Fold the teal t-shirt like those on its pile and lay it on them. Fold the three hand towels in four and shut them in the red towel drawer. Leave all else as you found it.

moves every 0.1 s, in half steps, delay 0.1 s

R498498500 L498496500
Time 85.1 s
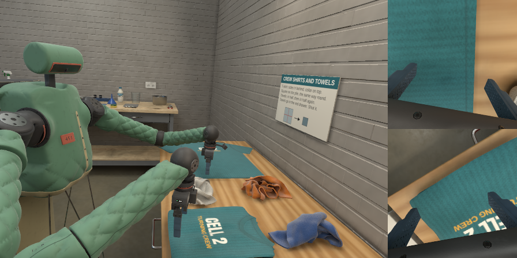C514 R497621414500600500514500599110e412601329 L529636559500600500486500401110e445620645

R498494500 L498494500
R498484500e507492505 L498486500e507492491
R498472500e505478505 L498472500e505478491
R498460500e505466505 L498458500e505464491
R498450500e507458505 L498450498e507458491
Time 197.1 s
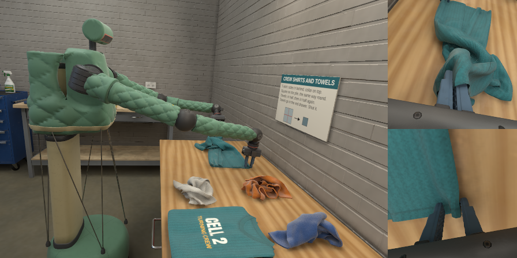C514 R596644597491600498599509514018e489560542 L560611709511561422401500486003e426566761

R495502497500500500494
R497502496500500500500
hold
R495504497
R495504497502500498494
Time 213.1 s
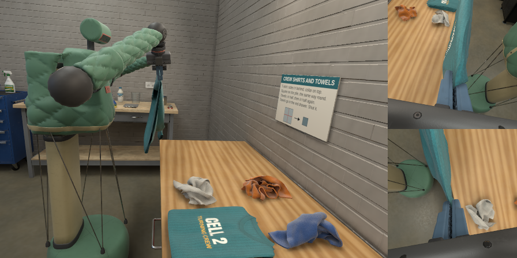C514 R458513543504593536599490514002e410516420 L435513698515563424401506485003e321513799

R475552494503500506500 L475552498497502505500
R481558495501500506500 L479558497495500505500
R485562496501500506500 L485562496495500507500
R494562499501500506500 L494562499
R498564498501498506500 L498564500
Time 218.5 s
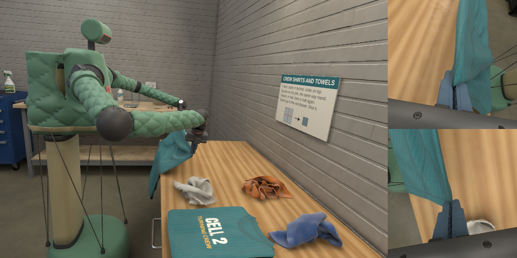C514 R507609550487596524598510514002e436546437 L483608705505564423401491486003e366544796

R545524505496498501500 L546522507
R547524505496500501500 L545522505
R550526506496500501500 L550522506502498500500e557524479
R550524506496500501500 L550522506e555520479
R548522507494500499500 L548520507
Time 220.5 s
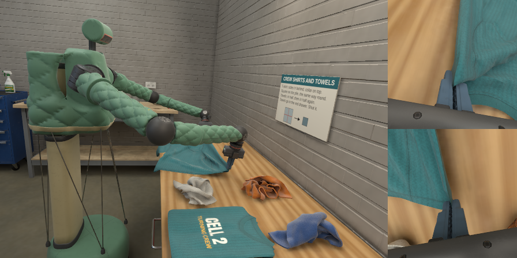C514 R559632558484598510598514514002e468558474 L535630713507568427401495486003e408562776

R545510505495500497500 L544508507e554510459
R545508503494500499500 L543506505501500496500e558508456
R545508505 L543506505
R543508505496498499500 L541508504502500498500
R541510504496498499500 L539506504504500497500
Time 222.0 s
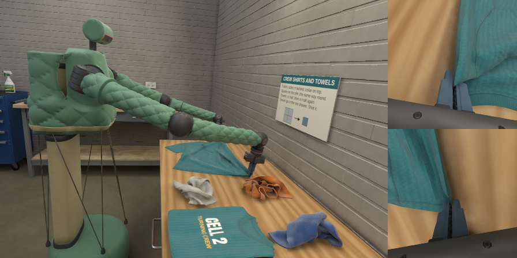C514 R592641563486599499598514514002e485558510 L566638718511570429401500486003e436565751

L502496498
hold
L498494498
hold
hold
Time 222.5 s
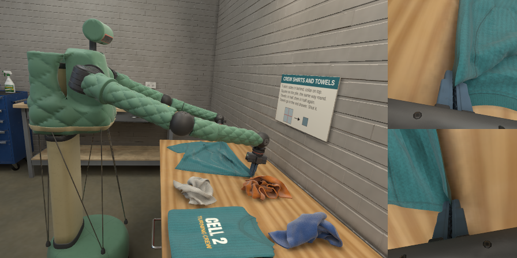C514 R594642563487599498598513514002e486558513 L568639718510571430401501486003e438565749

hold
hold
hold
hold
hold
hold
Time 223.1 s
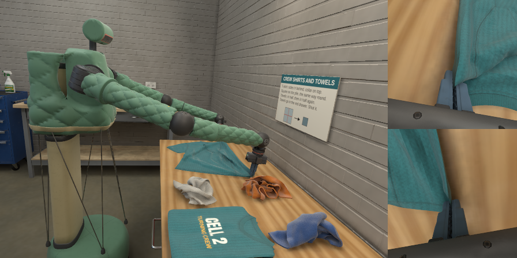C514 R594642563487599499598513514002e486558513 L568639718510571430401501486003e438565749

R498498498500500500514
R498496498498500500510
hold
hold
hold
hold
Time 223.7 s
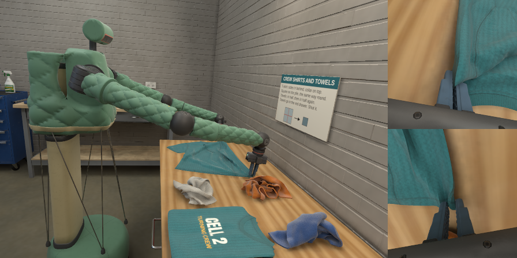C514 R594642563487599498598514514012e486558514 L568639718510571430401501486003e439565749

R496496499502500500513
hold
R498494498
R498488498500500498500
R498482498499500496500
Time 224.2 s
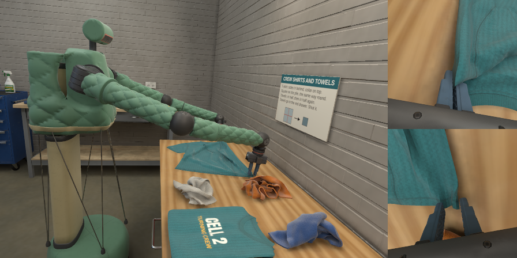C514 R594641563487599498598514514025e486558513 L568639718510571430401501486003e439565749

R497474496501500496500
R495468497501500496500
R495464497501500494500
R493464497
R491466497501500496500
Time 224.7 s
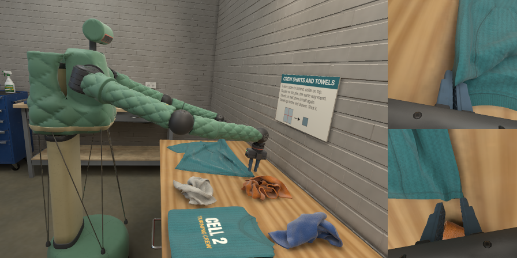C514 R594635562491600498599509514025e485556508 L568639718510571430401501486003e438565749

R486470502501500496500
R478470502501500494500
R470468505
R462468506501500496500
R457468511501500496500
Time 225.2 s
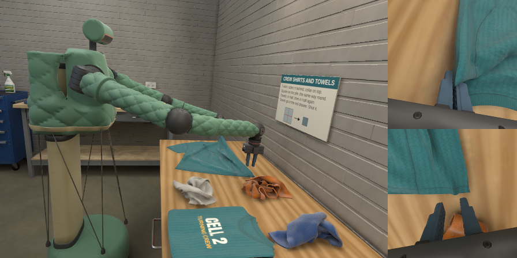C514 R589627563495600499599505514025e483553499 L568639718510571430401501486003e439565749

R451468512501500496500
R448468514501500496500
R442468515501500496500
R440470516501500496500
R459480511
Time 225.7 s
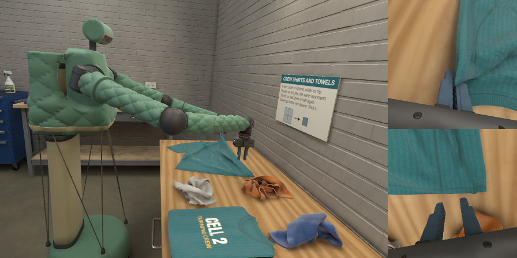C514 R576619567500600500599500515025e478551486 L568639718510571430401501486003e439565749

R482490503
hold
hold
hold
hold
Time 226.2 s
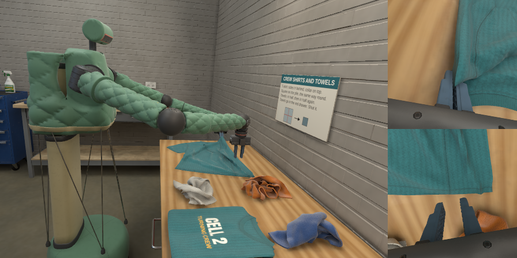C514 R572618568501600500599500514025e477550483 L568639718510571430401500486003e439565748

R496496499
R494494499
hold
hold
R498502498
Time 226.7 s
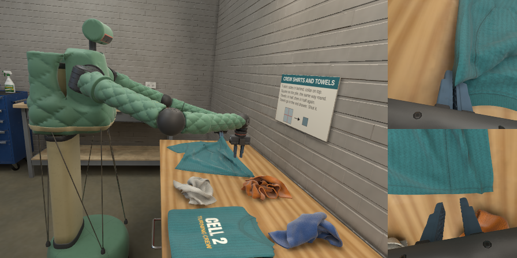C514 R572618568501600500599499514025e476550483 L568639718510571430401501486003e439565749

R498522498
R495544497500500500505
R495554497
R496550499500500500503
R496546499
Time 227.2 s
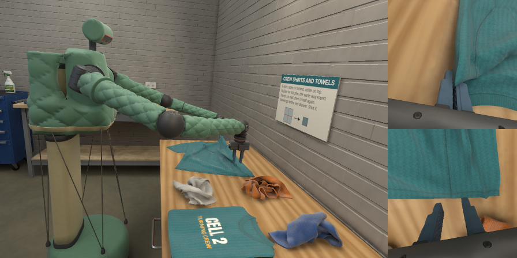C514 R571627567500600500599500514030e476553484 L568639718510571430401501486003e439565749

R496544499
R495540497
R496532499
R498526498
R498524498
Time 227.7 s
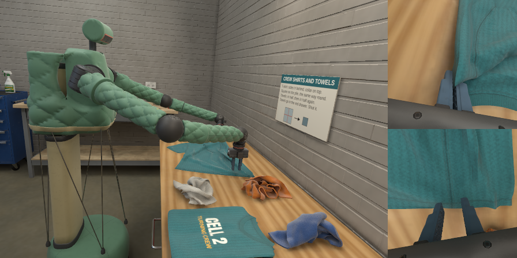C514 R571638567500600500599500514028e475558485 L568639718510571430401501486003e439565749

R498518498500500500505
R498514498
R498512500
R498510500500500498497
R498506500
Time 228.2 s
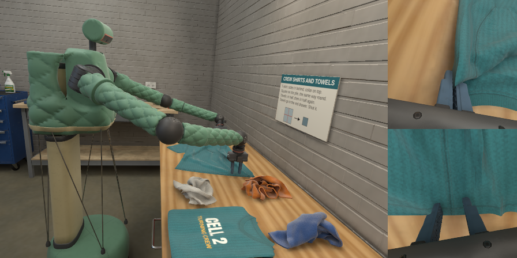C514 R571643567500600500599500514033e475561486 L568639718510571430401501486003e439565749

R498504500
hold
hold
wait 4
R498498498502500500490
hold
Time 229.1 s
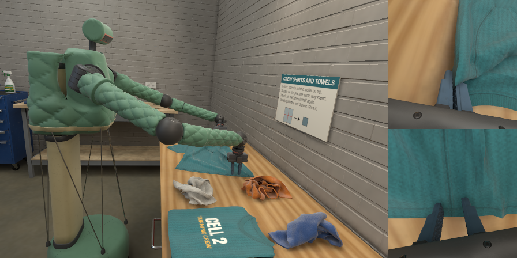C514 R571644567501600500599499514031e475561487 L568639718510571430401501486003e439565749

hold
R498498500500500500497
hold
hold
R498498498500500500491
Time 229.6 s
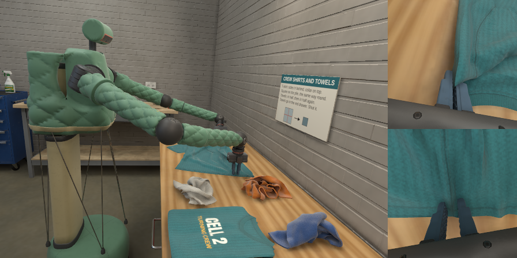C514 R571644567501600500599499514018e475562487 L568639718510571430401501486003e439565749

hold
hold
hold
R498498498500500500495
hold
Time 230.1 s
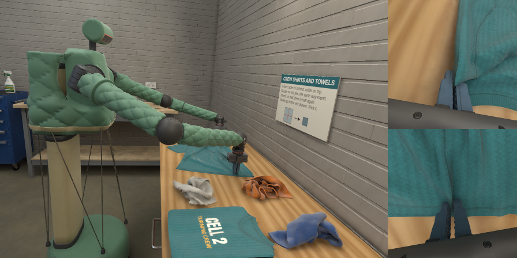C514 R571644567500600500599500514002e475562487 L568639718510571430401501486003e439565748

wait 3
R498496500
R502488500
R504478501
R506472501
R506472501
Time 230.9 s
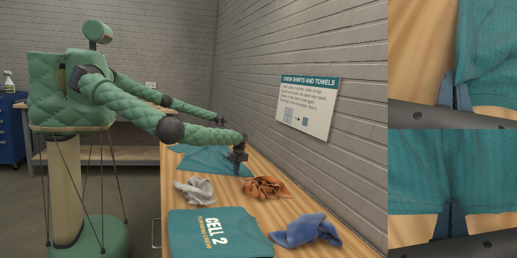C514 R572642567500600500599500514002e475561487 L568639718510571430401500486003e439565749

R508472501
R508472501
R508472501
R506474499
hold
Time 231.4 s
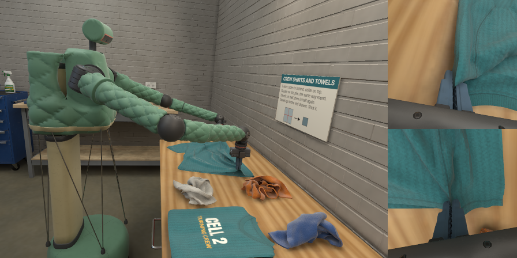C514 R574635568500600500599500514002e476558487 L568639718510571430401501486003e439565749

R500492498
hold
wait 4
R518472497 L496492499
R538446494502500500500 L496486499
R543432493 L494482499498500500500
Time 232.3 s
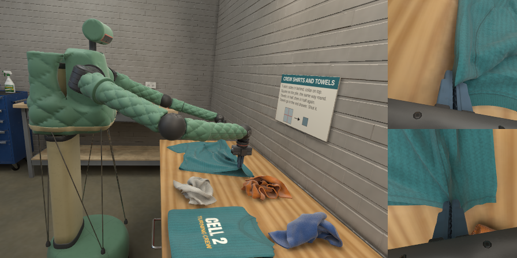C514 R577631567500600500599500515002e477557488 L568638718510571430401501486003e438565749

R535436492502500500500 L492478499
R529432493502500500500 L489474498
R525432492 L489468498
R517430493502500500500 L489466498498500498500
R509432492504500499500 L489466498
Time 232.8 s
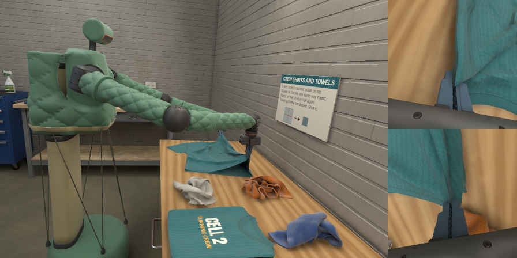C514 R586614566500600502599500514002e481549491 L566633717510570429401500486003e436564752

R501428492504500499500 L485464496
R494426491506500499500 L483456497498500498500
R485426492506498497500 L479446497e499486506
R480422491506500497500 L475440496498500498500e496480513
R474420492506500497500 L469430497498500498500
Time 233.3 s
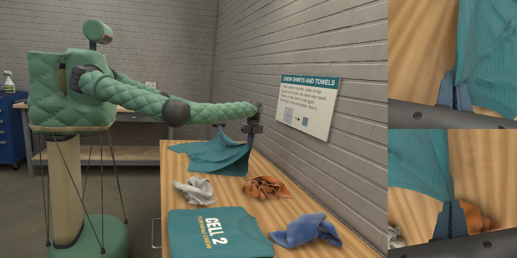C514 R585596564502600506599497515002e480542487 L563622717511569428401501486003e431561759

R468422489506500497500 L465428496496500499500
R464422490 L463422494
R462418490506500499500e493472481 L461416494e481478521
R458420491506498499500 L459414494498500498500e481472523
R455420487506500497500 L454412493496500499500e481474523
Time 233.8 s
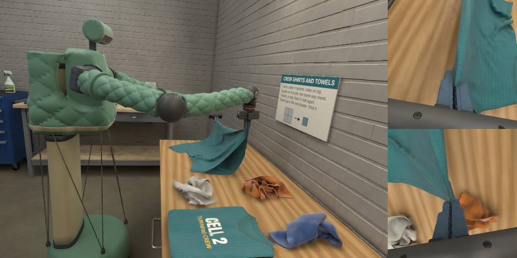C514 R577576562504599511599494515002e476535477 L554603716512567427401502485003e421554770

R452420490506500497500 L452410491e477478522
R452424490506500499500 L452412491498502498500e479476520
R452422490506500499500 L452414493498502498500e477474520
R450422490506500497500 L450416494496500499500e477476520
R450428490506498497500 L450422492
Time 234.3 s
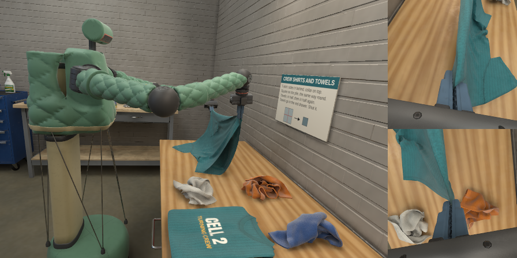C514 R565556560507599516599491514002e470528467 L542581714513566426401503485003e410545780

R452428490506498499500 L450422492498502498500
R454430489506500499500 L450426494498502498500
R452432491506500497500 L452432491498500498500
R450434490 L450434492500500498500e480478513
R447432488504498497500 L446432492e478476514
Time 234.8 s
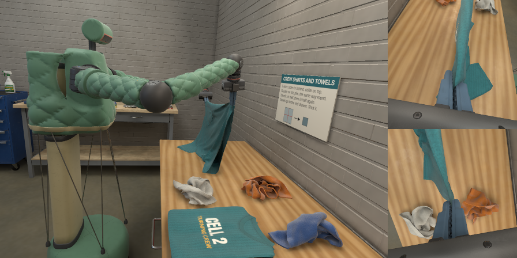C514 R553538557510597520598487514002e464523459 L529563712514564425401505485003e400539787

R445432488506498499500 L444432493500502498500e474476514
R444434489506500499500 L444434491500500498500e476484512
R444436489506500497500 L442434491500500498500e474482512
R444436489 L442436489500502498500
R440438489504498499500 L440436491500502498500
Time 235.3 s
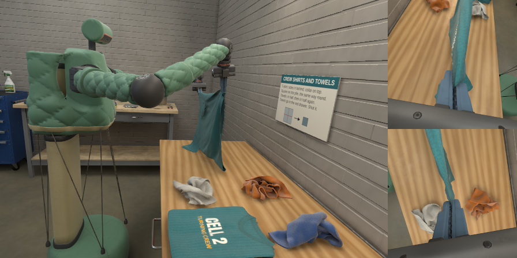C514 R539521555512596525598484514002e458518452 L515547710516564425401507485003e388531792

R437436488506498499500 L438436490500500498500
R435438488506500497500 L436438490500500498500
R433438488506500497500 L433438488
R431440487 L431438489500502498500
R433442486504498499500 L432440491499500496500e465478510
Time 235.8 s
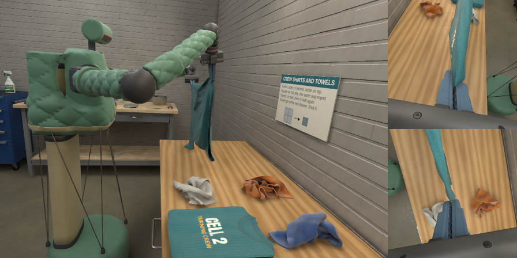C514 R522506552514595529597482514002e452514445 L499531708516564425401508485003e377526796

R431442489506498497500e479482483 L432442491
R429444489506498497500 L430440491
R425442488506500497500 L427440487500502498500
R429448489506500499500 L429446489
R454466491 L454464493
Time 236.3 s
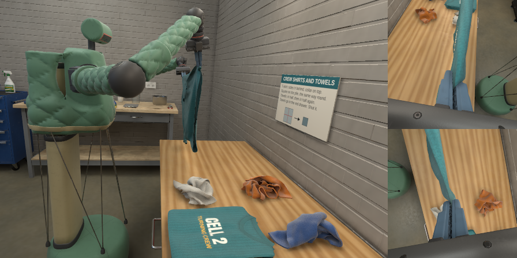C514 R504492550516593533597479514002e444509440 L481517705518564425402511486003e364520799

hold
hold
R504500499 L504498499
hold
hold
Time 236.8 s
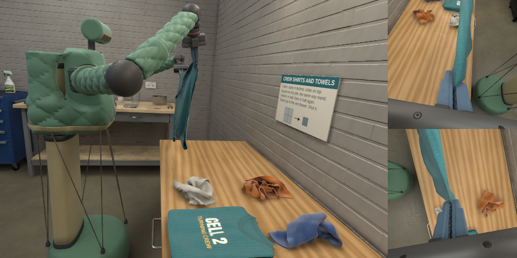C514 R501490549515593534597479514002e443508438 L478514705517564425402510486003e361520800

R491494495
R491494495
hold
hold
R500498498
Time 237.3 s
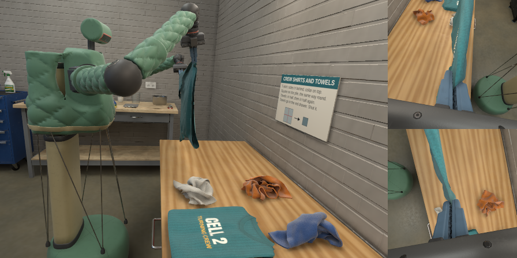C514 R500489549515593534597479514002e442508438 L477514705518564425402511486003e360519800

hold
L496496499
hold
hold
hold
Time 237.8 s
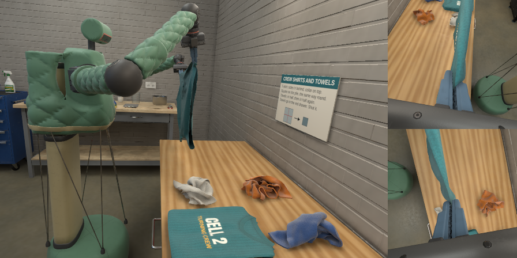C514 R500489549515593534597479514002e442508438 L477514705518564425402511486003e360519800

hold
hold
hold
hold
hold
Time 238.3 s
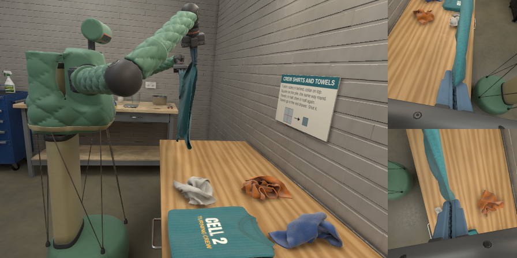C514 R500489549515593534597479514002e442508438 L477514705517564425402510486003e360519800

hold
hold
hold
hold
hold
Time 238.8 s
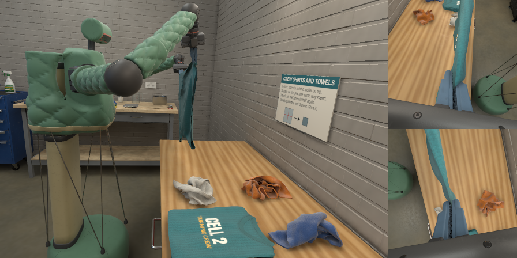C514 R500489549515593534597479514002e442508438 L477514705518564425402510486003e360519800

hold
hold
hold
hold
hold
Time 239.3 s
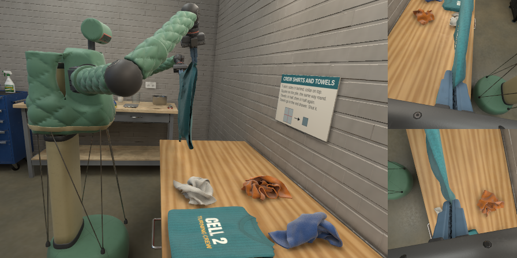C514 R500489549515593534597479514002e442508438 L477514705518564425402510486003e360519800

hold
hold
hold
hold
hold
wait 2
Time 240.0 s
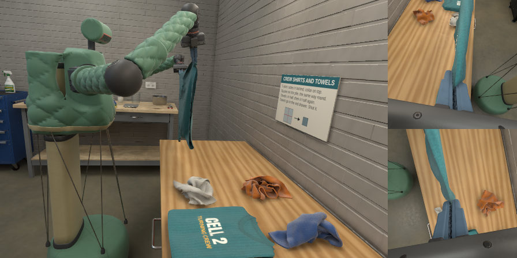C514 R500489549515593534597479514002e442508438 L477514705518564425402510486003e360519800

hold
hold
hold
hold
R450494492 L450494492
R404492485500498502500 L404492485
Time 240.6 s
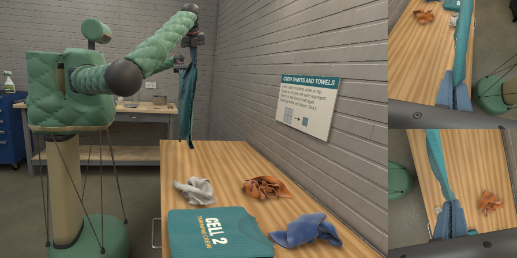C514 R499489549515593534597479514002e442508438 L477514704517564425402510486003e360519800

R381490481502498502500e448496466 L382490483500500500500
R385490480 L384490482500500502500
R398494482503500504500 L398494484
R415498485 L417498487499500504500
R429502487 L429500489
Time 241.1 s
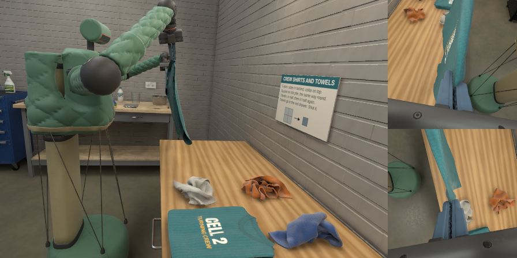C514 R472487545514593535597480514002e429507429 L449513700518564425402510485003e338517801

R438500490503498504500 L436500490498502502500
R446498490503498504500 L444498493498502502500
R452498491503498504500 L452498493
R462506492501500506500 L463506494499500504500
R473518494501500508500 L471518495497500505500
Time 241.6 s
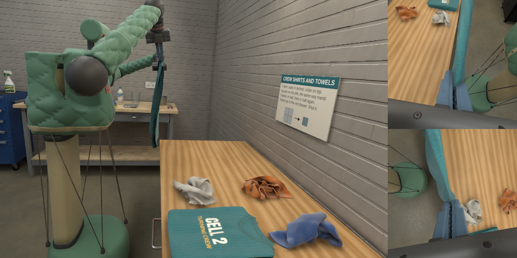C514 R458488543512592536597482514002e420508424 L435513698516564425401507485003e322514799

R479536495501500508500e471508486 L479534497495500507500
R483548497503500508500 L482546499
R485554496503500508500 L485556496497502505500
R487558496501498508500 L488558498497500505500e491504497
R491560497501498508500 L494560499497500507500
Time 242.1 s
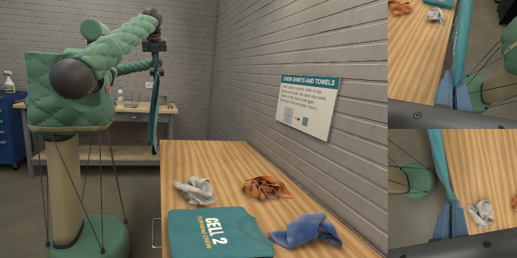C514 R454500542505592538598489514002e411511420 L431525698512562422401502486003e314513798

R496562499501500506500 L496562501
R500564498501500504500 L498566500500500502500
R500568498499500504500 L498570500500500502500
R500572498499500504500 L500572500501500504500
R500574498499500504500 L500574500
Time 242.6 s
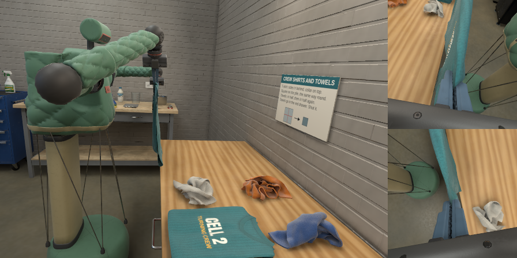C514 R453517542500593538599494515002e403514417 L430543698510561421401498486003e312513797

R500574498499500504500 L502574500500500502500
R500572498499500504500 L502572500500500502500
R502570498501500504500 L502570502501500504500
R504566499501500504500 L502564502
R510560500499500504500 L506560501500500502500
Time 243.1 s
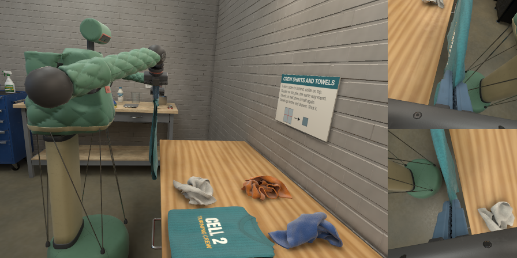C514 R454537542495593538599499515002e397517415 L432562698508561421401495486003e315514798

R518558501494502503500 L514558502
R533558503494500503500 L527558504502500502500
R545556505496500503500 L535554506
R558554507496500503500e555516517 L546552507502500502500
R566552508494500501500 L552550508
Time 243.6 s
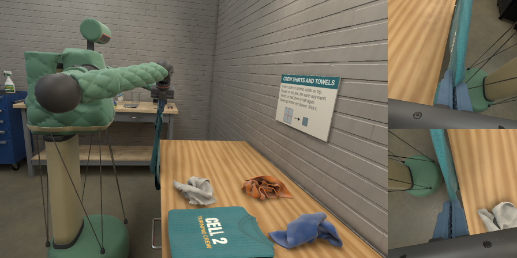C514 R463553543492594534599503515002e402521417 L438578699507562422401494486003e324518800

R575550510494500501500 L558550509502498502500
R577550512494500501500 L562548510
R583550511496500501500 L566546510502500502500e577536502
R587548510496500501500 L570546509e583532499
R587546510496500503500 L570544509e580534495
